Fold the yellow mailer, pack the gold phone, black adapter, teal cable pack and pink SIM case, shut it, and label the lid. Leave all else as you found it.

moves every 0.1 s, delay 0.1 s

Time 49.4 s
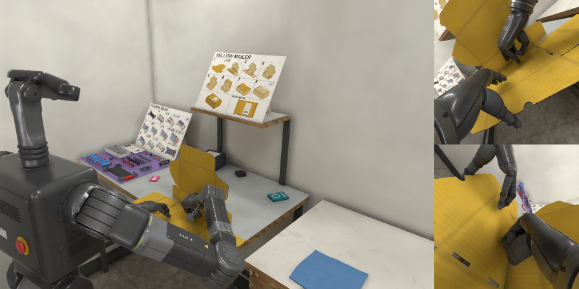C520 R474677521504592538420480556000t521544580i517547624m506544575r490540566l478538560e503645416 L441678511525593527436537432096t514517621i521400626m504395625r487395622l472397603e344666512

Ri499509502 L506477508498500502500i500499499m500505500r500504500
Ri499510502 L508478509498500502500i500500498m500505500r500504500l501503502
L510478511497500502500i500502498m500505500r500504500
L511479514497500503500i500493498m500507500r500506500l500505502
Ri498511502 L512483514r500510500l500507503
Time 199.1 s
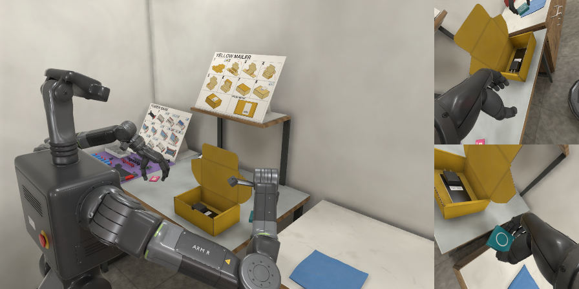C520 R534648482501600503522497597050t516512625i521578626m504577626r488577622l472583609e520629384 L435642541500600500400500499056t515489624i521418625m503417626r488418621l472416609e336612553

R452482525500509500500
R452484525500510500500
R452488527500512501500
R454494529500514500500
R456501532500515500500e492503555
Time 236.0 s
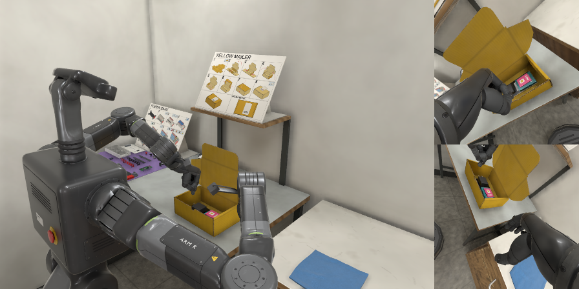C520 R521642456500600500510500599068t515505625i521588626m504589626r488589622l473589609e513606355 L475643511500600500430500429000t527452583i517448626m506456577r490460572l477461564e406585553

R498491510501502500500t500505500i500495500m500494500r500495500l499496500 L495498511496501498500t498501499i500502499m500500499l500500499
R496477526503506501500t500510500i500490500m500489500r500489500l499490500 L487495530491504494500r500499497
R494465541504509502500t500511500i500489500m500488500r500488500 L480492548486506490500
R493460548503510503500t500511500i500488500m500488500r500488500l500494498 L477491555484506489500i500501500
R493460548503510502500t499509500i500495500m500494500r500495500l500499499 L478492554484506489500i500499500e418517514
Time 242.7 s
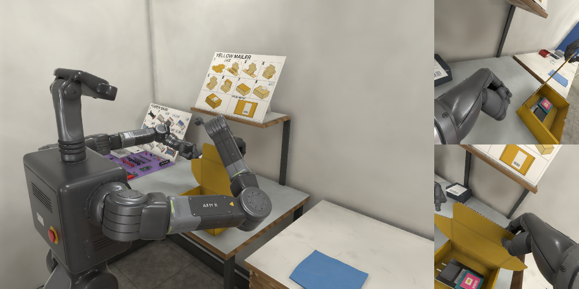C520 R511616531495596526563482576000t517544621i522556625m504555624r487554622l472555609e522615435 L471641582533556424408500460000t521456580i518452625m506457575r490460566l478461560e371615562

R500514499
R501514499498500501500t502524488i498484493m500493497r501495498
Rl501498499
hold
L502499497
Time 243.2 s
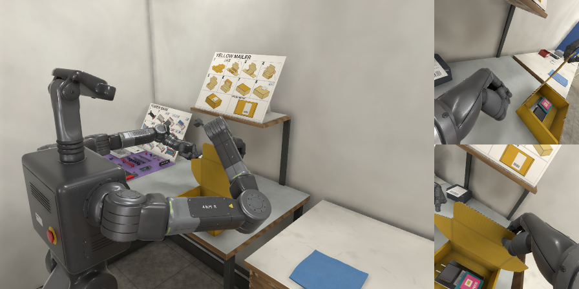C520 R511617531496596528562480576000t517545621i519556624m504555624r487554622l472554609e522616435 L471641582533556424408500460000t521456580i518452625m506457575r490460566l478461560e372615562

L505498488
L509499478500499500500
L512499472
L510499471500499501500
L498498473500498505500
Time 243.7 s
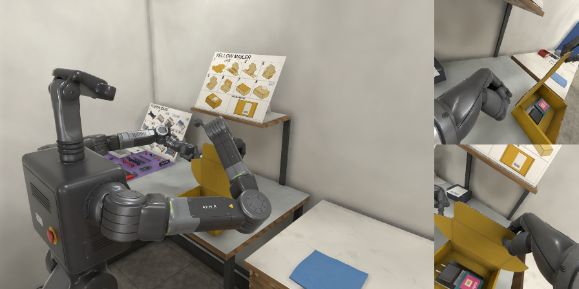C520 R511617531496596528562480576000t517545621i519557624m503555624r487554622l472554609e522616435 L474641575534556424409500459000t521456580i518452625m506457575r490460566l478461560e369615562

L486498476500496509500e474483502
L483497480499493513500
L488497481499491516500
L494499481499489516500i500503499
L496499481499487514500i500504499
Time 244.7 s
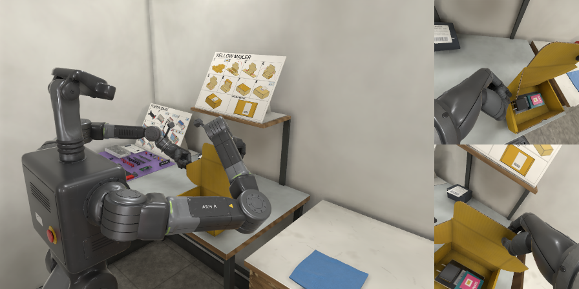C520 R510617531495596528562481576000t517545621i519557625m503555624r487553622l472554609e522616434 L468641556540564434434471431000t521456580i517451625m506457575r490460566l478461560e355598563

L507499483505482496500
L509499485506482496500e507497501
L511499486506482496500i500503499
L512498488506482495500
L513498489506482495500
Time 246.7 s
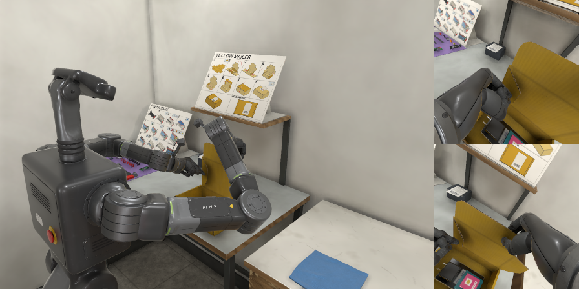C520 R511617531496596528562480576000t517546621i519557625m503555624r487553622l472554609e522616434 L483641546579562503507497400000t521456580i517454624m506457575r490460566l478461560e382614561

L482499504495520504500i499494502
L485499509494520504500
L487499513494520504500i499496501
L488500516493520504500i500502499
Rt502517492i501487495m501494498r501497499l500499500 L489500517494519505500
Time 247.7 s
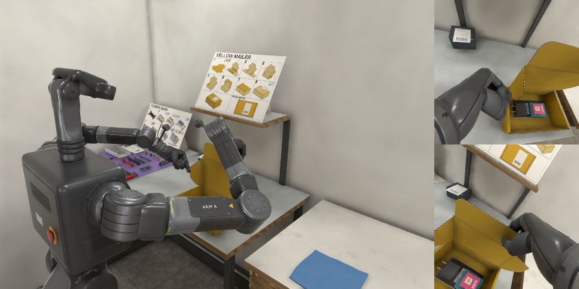C520 R511619531495596527562482576000t517544621i519559625m503557625r487555622l472555609e522617434 L466640555552567447446478419000t521456580i517451625m506457575r490460566l478461560e348602562

R500495499t499498500i500503500m500503500r500503500l500503500 L474486492517511499500
R500494498t499487501i500510500m500511500r499516501l500513500 L474487491518509499500
R501491499500499500500t498480502i501512500m500512501r500512500 L475487491519509499500
R501478499t499485502i502507500m500508501r500509499 L475488491519510499500
R502464496500499501500i502501501r501504499l500506500 L476487492519510498500
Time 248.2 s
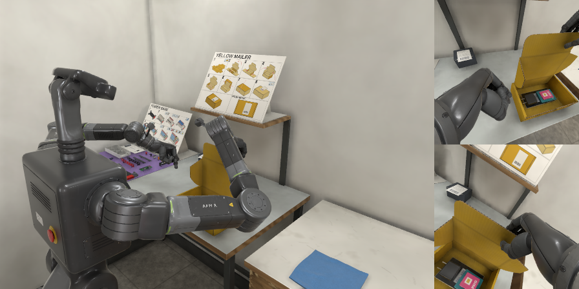C520 R511617531495596526562482577019t516532623i519568625m503566624r487566622l472566609e522615435 L453635553543580458431500428000t521456580i517452625m506457575r490460566l478461560e336600558

R507468480502497504500t500498501 L475487492518509498500
R514484463503493507500 L476488491517508499500
R521502450504491509500m501500500 L485492493511505500500
R523511446505490510500e511522438 L496496495504503500500
R524517446505490510500
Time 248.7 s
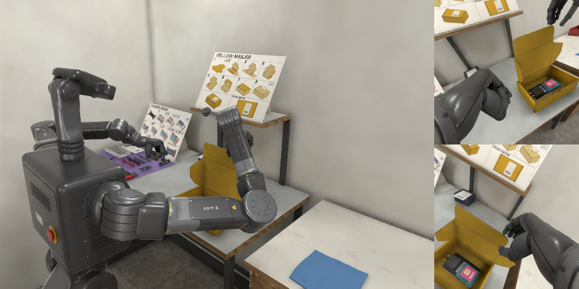C520 R516606520485595529556485581029t515524624i521569626m504569625r488570621l473571609e525614425 L442629550540589477422521441000t521456580i517452625m506457575r490460566l478461560e325599552

R521516450505490510500
R513509467
R505503485501497503500
hold
hold
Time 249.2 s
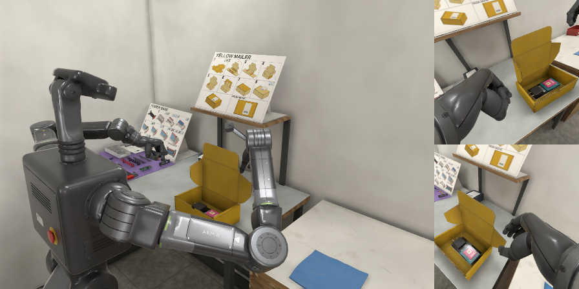C520 R524612500469590532548485587029t515524624i521569626m504569625r488570621l472571609e526622402 L442629550540589477421521442000t521456580i517452625m506457575r490460566l478461560e324599552

hold
hold
hold
R499499499 L501499498
hold
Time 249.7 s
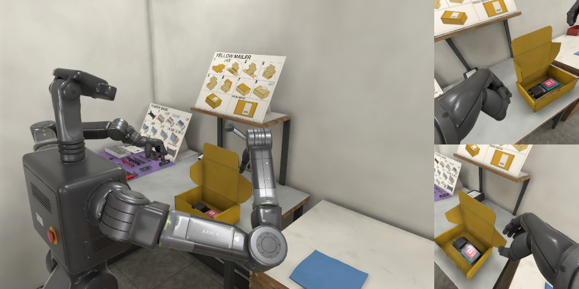C520 R524612501469590531547486587029t515524624i521569626m504569625r488570621l472571609e526622402 L442629550540589477421521442000t521456580i517452625m506457575r490460566l478461560e324599552

R499499499
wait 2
Rt504502500i500505500m500501500
Rt528515497i501525499m499513504r499505501l500501500
Rt547535485i503549491m499542502r498522502l497509500
Rt546552469i505558480m500560492r496552493l492527494
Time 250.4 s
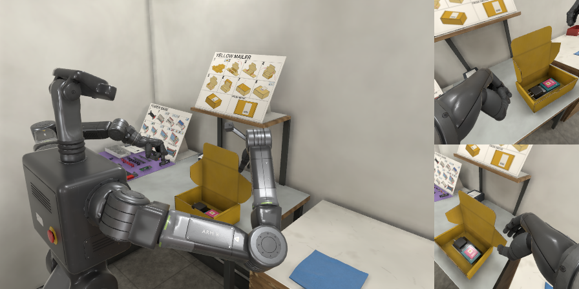C520 R523612500469590531547486587032t524528624i521577626m504572626r488571621l473572609e526622402 L442629550540589477421521442000t521456580i517452625m506457575r490460566l478461560e325599552

Rt519559457i504546474m501565474r496563478l489542483
Rt492549462m501542476r497544479l492536481
Rt489526478i501510490
Rt494508494i499500501m500504497
Rt499493507i494480517m499479515r501492506l500499500
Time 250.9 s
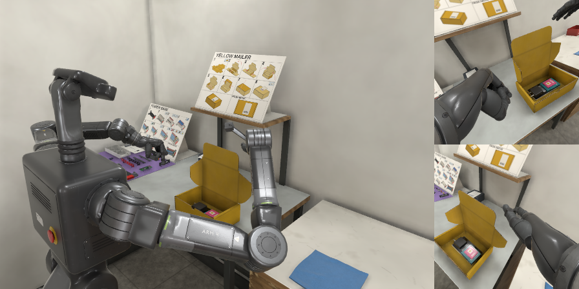C520 R523612501469590531547486587029t561601575i526641599m504651605r483639603l461618591e526622402 L442629550540589477421521442000t521456580i517452625m506457575r490460566l478461560e325599552

Rt494479513i490447529m499431520r502455518l502478513
Rt482465512i493420522m501402487r505413499l509442510
Rt470457501i498430507m503421457r506415461l515426479
Rt470462494i501458497m502463456r506450451l512447459
Rt482477493i500487497m501492479l509481462
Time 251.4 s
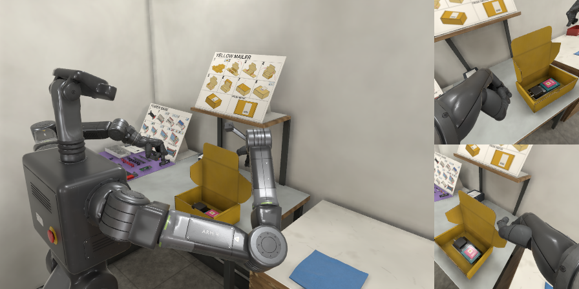C520 R523612501469590531547486587000t542569588i517563628m505551599r488553602l469558598e526622402 L442629550540589477421521442000t521456580i517452625m506457575r490460566l478461560e325599552

Rt491491496i500499500m500498493
Rt493494498i499507502m500500495r500500494l501500495
Ri498508501 Lt500500502i500497501
Rt494493498i498509502 Lt499502518i499483504m500499511r500501505l500500501
Rt496496497i499506502 Lt496519538i500465504m498486534r499499524l501502514
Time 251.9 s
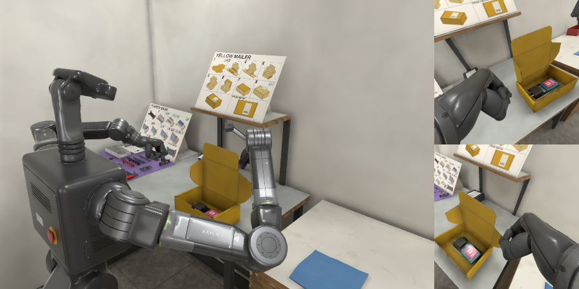C520 R523612500469590531547486587000t527547585i518546623m506544575r490540567l478539560e526622402 L442629550540589477421521442000t521456581i517452625m506457575r490460566l478461560e325599552

Rt497498497i499502501 Lt495542540i502456501m498463547r498473550l499490538
Ri500499500 Lt495552523i504462496m498443536r498446549l495457545
Ri500498499 Lt498537506i504475495m500458516r498437527l493435526
Ri500499500 Lt499518498i503486496m500476501r500465506l496451505
Lt500507498m500488499r500483498l499474493
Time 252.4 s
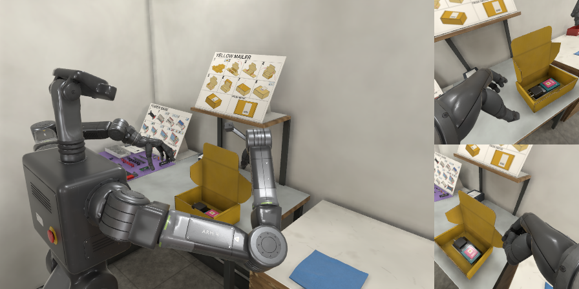C520 R523612501469590531547486587000t522544581i517549624m506544574r490540567l478539560e526622402 L442629550540589477421521442086t515505625i520403627m504405626r488412624l473422610e325599552

Ri500499501 Lr500493499l500491495
Lr500494499
Ri500498500 Lt500501500
Ri500499500
R502501499500500501500 L502496499t500491502i500499500m500504501r500503500l500503502
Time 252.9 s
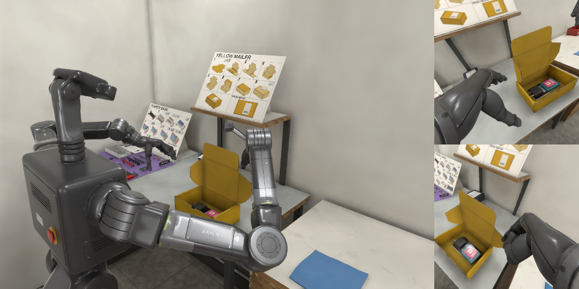C520 R523612501469590531547486587000t522544581i517548625m506544574r490540567l478539560e526622402 L442629550540589477421521442096t515512623i521399626m504394625r488393622l472399604e325599552

R516510495501499506500 L514483499501499501500t500485502i500505500m500509501r500508500l500508504
R532521492503497511500 L528467499502498503500t500484501i500509500m500512500r500511500l500511505e536484518
R543529489503497515500 L537458498503498504500t500488500i500510499m500511499r500511500l500510503
R544530490504497516500 L539457498503498504500t500490499i500509499m500511499r500511500l500511502
R539531494504497516500 L537459498503498504500t499488500i500510500m500512500r500511500l500512500
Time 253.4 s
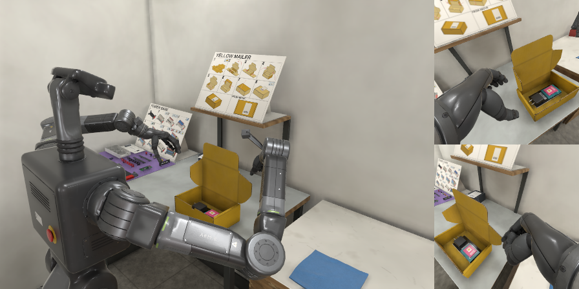C520 R533619498457584532546490588000t521544581i517548624m506544574r490540567l478539560e525625399 L451619550538590479422520441073t516495625i521408626m504406625r488405622l473410609e336594558

R532530501504496516500 L537457498503498504500t500485500i500512500m500512500r500511500l500511500
R522530510503496515500 L538461498503498504500i500512500m500512500r500511500l500504500e553472504
R512529520503497515500 L542466498504498505500t500498500i500511500m500512500r500512500l500504500e554469499
R501529529503497515500 L547478499504498505500t500499500i500505500m500505500r500505500
R494527534503497514500 L551490498504498505500t500498500i500503500m500504500r500505500
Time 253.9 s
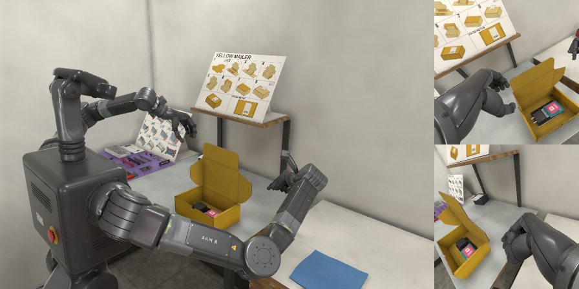C520 R547634501433566533542497590000t521544581i517548624m506544574r490540567l478539560e523631407 L471600550531594485422516439039t515479624i521425625m504425625r488423622l472423609e363581562

R493516524502498508500 L550507498504497505500t500496500i500502500m500499500
L547515498504497505500t500499500i500501500m500502500
R499499500 L529514498t500498500i500502500m500501500
R499499498 Lt499500500i500499500
Lt499500500i500499500
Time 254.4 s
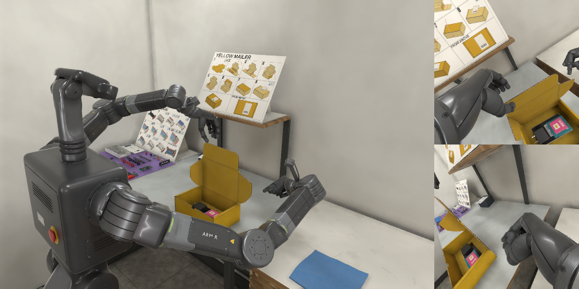C520 R545642511424556533540500592000t521544581i517548625m506544574r490540567l478539560e521634417 L494602549522597491423512437034t515478624i521429625m504428625r488428622l472426609e389576557

Lt500501500i500499500
hold
hold
hold
R498498500 L499499501
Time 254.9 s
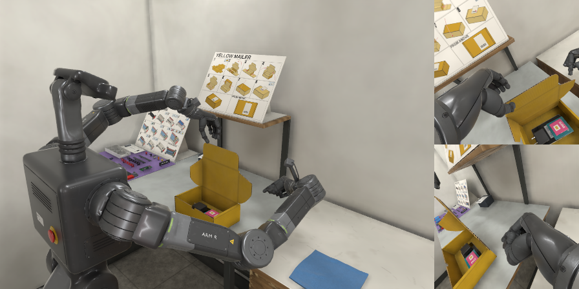C520 R545642510424556533540500592000t521544581i517548625m506544574r490540567l478539560e521634417 L494602550523597492423513437035t515478624i521428625m504428625r488428622l472426609e389576557

R498497500 L498499501
hold
hold
hold
L498508499501500499500
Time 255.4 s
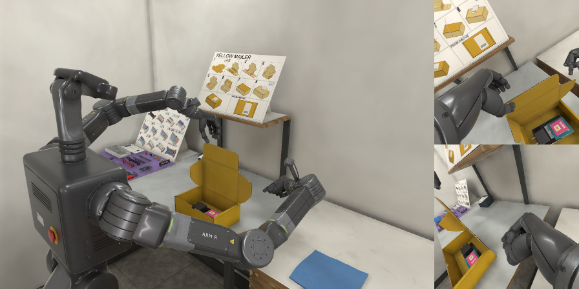C520 R545641511424556533540500592000t521544581i517548625m506544574r490540567l478539560e521634417 L494602550523597492423513437035t515478624i521428625m504428625r488428622l472426609e388577558

L497518499
L497524499502500498500
L497523500e494509504
L497523500501500498500
L497521499501500498500
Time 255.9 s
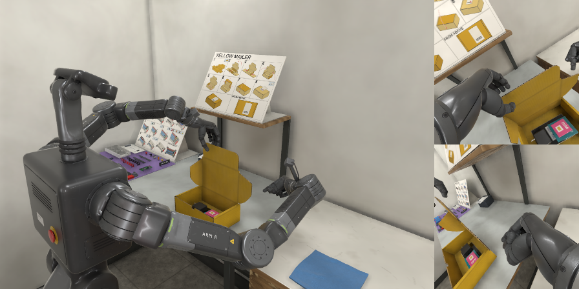C520 R545641511424556533540500592000t521544581i517548625m506544574r490540567l478539560e521634417 L494612550525597494424516437035t515478624i521428625m504428625r488428622l472426609e387581559

L497514499501500499500
hold
hold
Lt500497500i500503500m500502500r500503500l500503500
Lt500496499m500501500
L499498500t501487497i500507498m500503499r500503500l500503500
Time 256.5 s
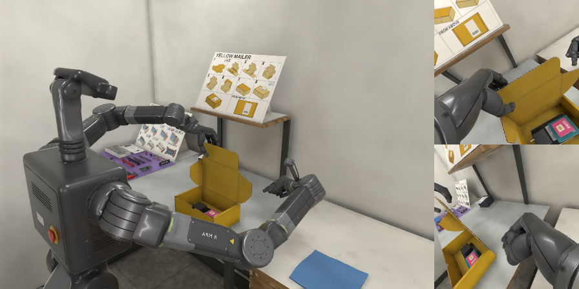C520 R545641511424556533540500592000t521544581i517548625m506544574r490540567l478539560e521634417 L493617550526596495424518438034t515478624i521429625m504429625r488428622l472426609e386583560

Lt500499500i500501500m500500501
Lt501493499i500504499m500502500
Lt499504502i500499501r500503500l500502500
Lt500502501m500501500l500503500
L499498499t500493498i500504499m500503499
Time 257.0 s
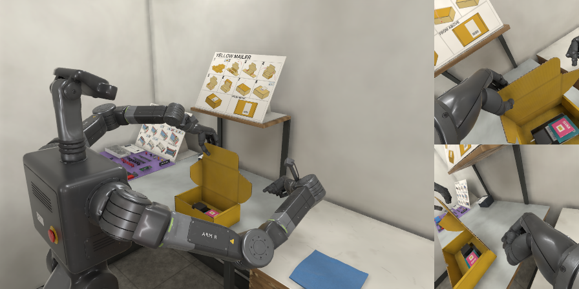C520 R545641511424556533540500592000t521544581i517548625m506544574r490540567l478539560e521634417 L493617550526596495424517438022t516469623i521434625m504431625r488432622l472430609e386583560

Lt499500500i500502500m500502500
Lt500497500i500501500m500501500r500503500l500503500
Lt501490497i500504499m500502499l500503500
Lt500500501i500502500m500504500
L499498500
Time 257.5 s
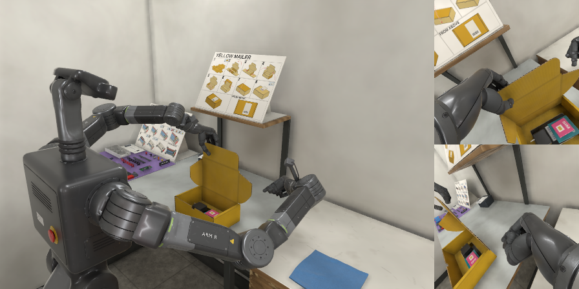C520 R545641511424556533540500592000t521544581i517548625m506544574r490540567l478539560e521634417 L493616550526596495424517438016t515466623i521436625m504434625r488436622l472434609e386583560

Lt499506502i500498501m500500501
Lt501490497i500505499m500501500
Lt500501500i500501500m500501500
Lt500499500i500503500m500504500r500503500l500503500
Lt500497500m500501500
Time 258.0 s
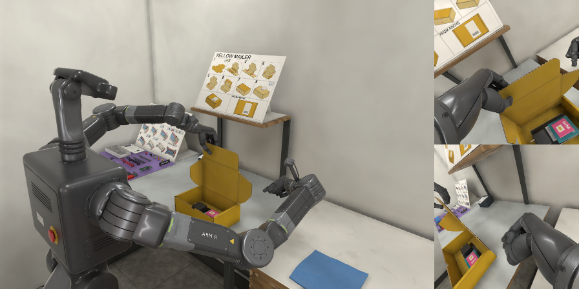C520 R545641511424556533540500592000t521544581i517548625m506544574r490540567l478539560e521634417 L493616550526596495424517438009t515463623i521440624m504437625r488437622l472435609e386583560

Lt502485495i500506498m500503499
Lt500501500i500500501m500502500
Lt499503502i500502501m500504501r500504500l500504500
L499498499t499508502i500497501
Lt501492498i500505498m500502499
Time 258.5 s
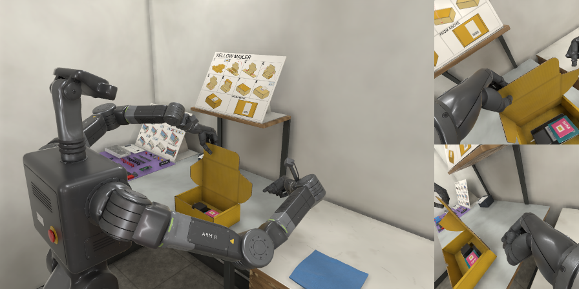C520 R545641511424556533540500592000t521544581i517548625m506544574r490540567l478539560e521634417 L493616550526596495424517438006t515462623i521441626m504441625r488440622l472439609e386583560

Lt503477491i499512495m500505497
Lt500497501i500504500m500504500r500503500l501503500
Lt499506502i500497501r500505500l501505500
L498498500t500497499i500503499m500499500r500503500l500503500
Lt502481491i499509496m500501498
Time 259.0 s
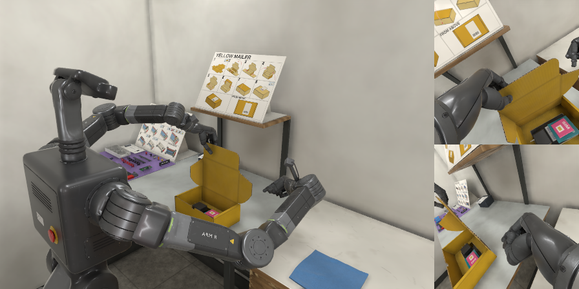C520 R545641511424556533540500592000t521544581i517548625m506544574r490540567l478539560e521634417 L494616550527596495424518438001t515460624i521443625m504445625r488446622l473444609e386583560

Lt504468484i499517493m501508496r500502500l500502500
Li499518492r500503499
Lt503473486r501507497
Lm500508496l501502499
L499500499
L498506499
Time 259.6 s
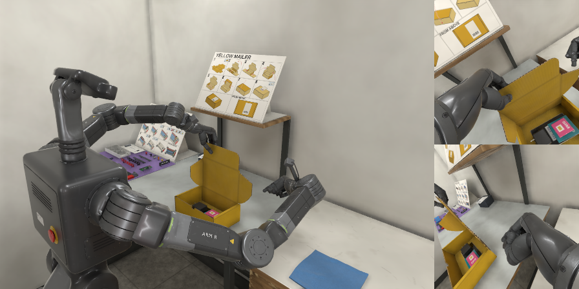C520 R545641511424556533540500592000t521544581i517548625m506544574r490540567l478539560e521634417 L493616550526596495424517438000t516457623i521444625m504446625r488448622l472447609e386583560

L498513499
L498514499
hold
Lt503472486i499517493r500504498
hold
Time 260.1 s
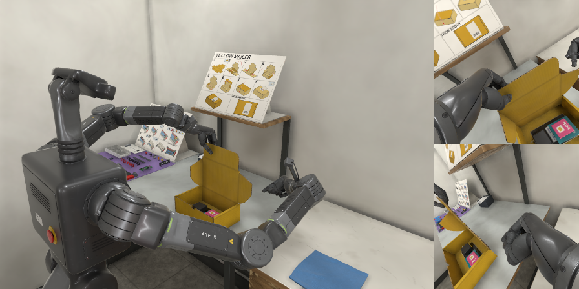C520 R545641510424556533540500592000t521544581i517548625m506544574r490540567l478539560e521634418 L493616549528596496424519438000t516457623i521444625m504446624r488448622l473447609e385584560

hold
R488499506
R477499511
R471499514
R472499511500501501500
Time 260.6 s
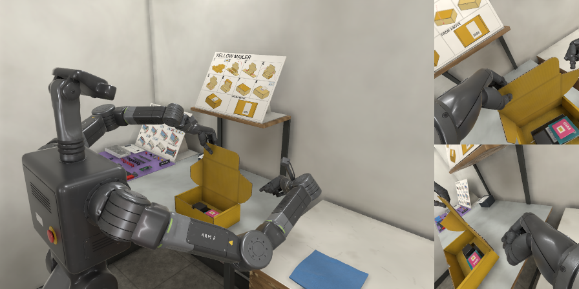C520 R541641512424556533540500592000t521544581i517548625m506544574r490540567l478539560e520635417 L493616550528596495424519438000t517456623i523444625m504446624r488447622l473447609e385584560

R474499498496502501500
R477499485491504501500
R480497482487507501500
R481498487485509501500
R482499492485510501500
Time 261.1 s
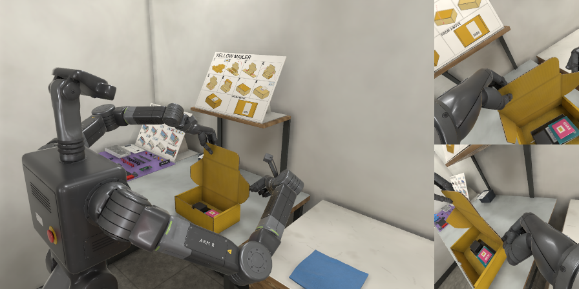C520 R529641510426559532545510589000t521544581i517550625m506544574r490540567l478539560e519639409 L493616550528596495424519438000t517456623i523444625m504446624r488448622l473447609e385584560

R482499495486512502500i501496499
R481499498489515503500
R480499499493517502500i501495498
R481499501497518501500
R481499503500518499500e499501489
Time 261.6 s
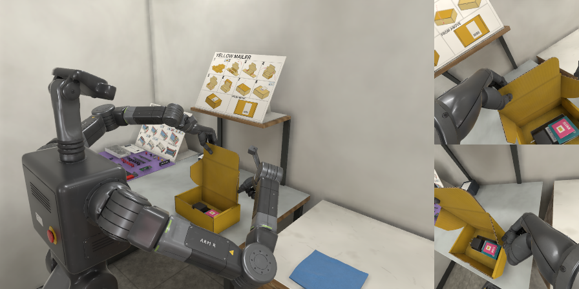C520 R520641508432564536564528571000t521544581i517550625m506544574r490540567l478539560e521636403 L493616550528596495424519438000t517456623i523444625m504446624r488448622l473447609e385584560

R482499506502518497500i500496499
R484499507504518496500i500496499
R485499509504518495500
R486499510505518495500i500498499
R488499511505518494500
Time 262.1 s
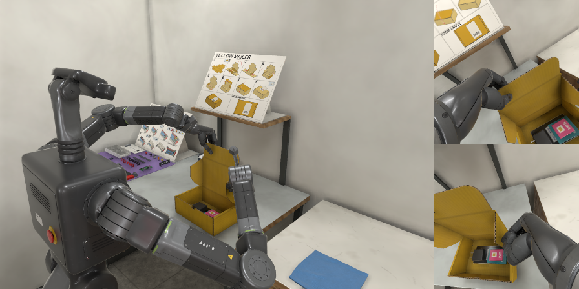C520 R512641511450565557585523548000t521544581i517546624m506544574r490540567l478539560e519638400 L493616550528596495424519438000t517456623i523444625m504446624r488447622l473447609e385584560

R490499511504518494500
R491499512504518494500
R492499513504519494500i499503501
R493500514503519493500i499504501
R495500515503519493500t500501500e489510534
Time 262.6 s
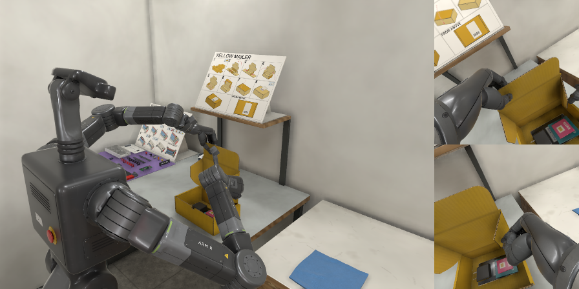C520 R508641516478564574597510520000t521543581i518544623m506544574r490540567l478539560e515646410 L493616550528596495424519438000t517456623i523444625m504446624r487447622l473447609e385584560

R497501516503519493500i500502501
R499501517503519495500
R501501520503519497500
R503501520503518498500i499503501
R503501514502512499500
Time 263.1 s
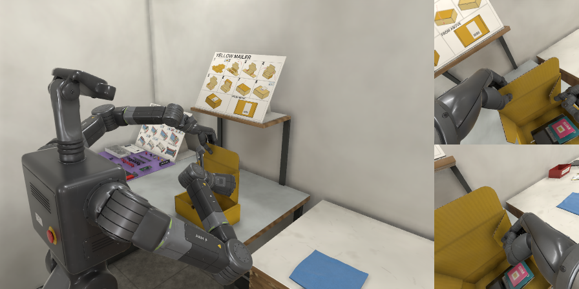C520 R508641524509560580599501488000t521544581i518546624m506544574r490540567l478539560e508650427 L493616550528596495424519438000t517456623i523444625m504446624r487447622l473447609e385584560

R502500505500504499500
R503500494498494501500i499503501
R502500485497485503500e515496471
R502500479497481505500e519494461
R502499479496480505500e518492459
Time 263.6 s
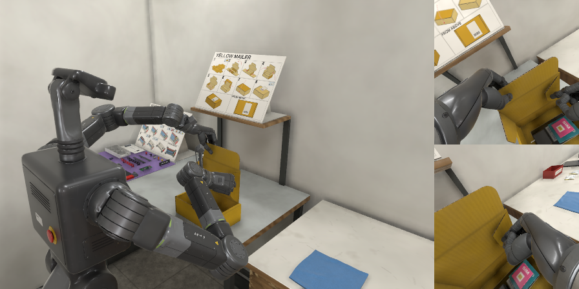C520 R508641525509560579599502487000t521544581i517548625m506544574r490540567l478539560e507650427 L493617550528596495424519438000t518456623i524443625m504446625r487447622l473447609e385584560

R503499480496480505500e516491460
R504499482496480505500e514488460
R509500484496480506500e514485462
R514499486496480506500i500499500
R517500488496481506500i500498499
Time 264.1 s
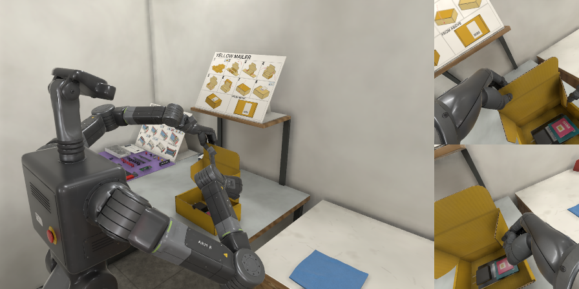C520 R509641515477565573597511521000t521544581i517550625m506544574r490540567l478539560e516645408 L493616550528596495424519438000t517456623i524443625m504446625r487447622l473447609e385584560

R517499488496481506500
R516499488496481506500
R515499487496482504500
R508500482498483498500
R500502477499485492500
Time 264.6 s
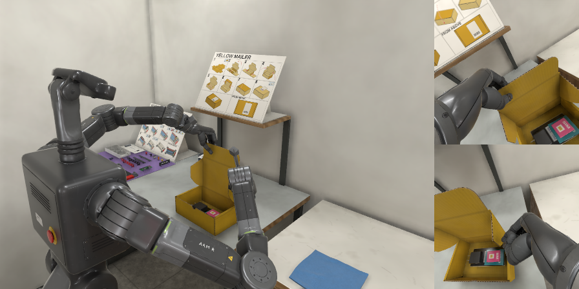C520 R516641508450566556584522550000t521544581i517548624m506544574r490540567l478539560e520637396 L493617550528596495424519438000t517456623i524443625m504446624r487447622l473447609e385584560

R491504475501489486500
R487504475503492483500
R484506476504493481500
R483506479503493482500
R481510489502490483500
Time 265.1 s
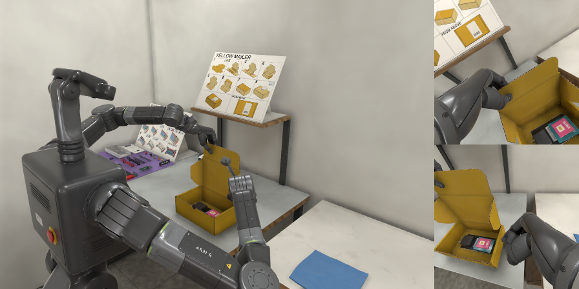C520 R513643495457576548576501565000t521544581i517548624m506544574r490540567l478539560e519633381 L493616550528596495424519438000t517456623i524443625m504446625r487447622l473447609e385584560

R480515500500487486500
R478521515498484489500
R478523525497484493500
R486516521497489496500
hold
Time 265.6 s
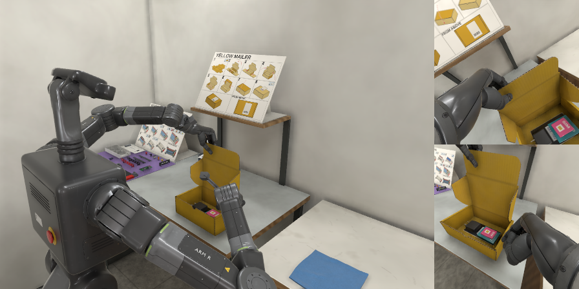C520 R502651496465585540557486581000t521544581i517548624m506544574r490540567l478539560e517636382 L493617550528596496424519438000t517456623i524443625m504446624r487447622l473447609e385584560

R500500501
hold
hold
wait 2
R502500501
hold
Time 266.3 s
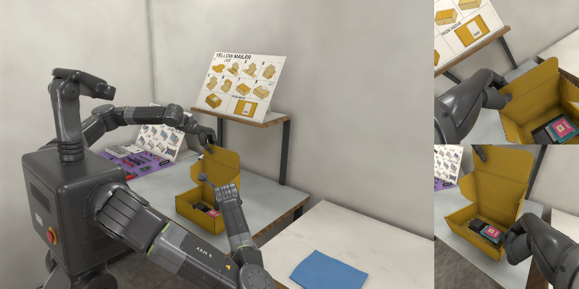C520 R501653498465586537554486583000t521544581i517548624m506544574r490540567l478539560e518637385 L493617550528596495424519438000t517456623i524443625m504446624r487447622l473447609e385584560

R501500501
R500500501
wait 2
R503509501500498500500 Lt503470482i496519491m501509496r501505498
R506517501500497500500 Lt503469482i496520491
R506522501
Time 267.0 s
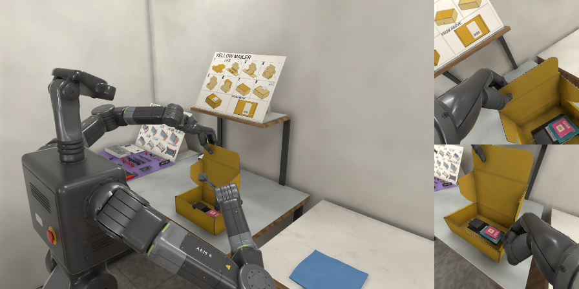C520 R502654499465586537553486583000t521544581i517548624m506544574r490540567l478539560e517638385 L493616550528596495424519438000t517456623i522443625m504446625r488447622l473447609e385584560

R503520501 L500511499t502476488i500516494m500507497r500504498
R500516500i499503501 L502507499499499502500t500492497i499506498m500503499r500501499l500501500
Ri499504502 L503501500500497502500t500501500i499500500m500499500r500499500l500499500
L505496500503497504500t500501500i499499500m500499500
Ri499504502 L505492500508497505500t500499500i499500500m500501500r500501500e512484493
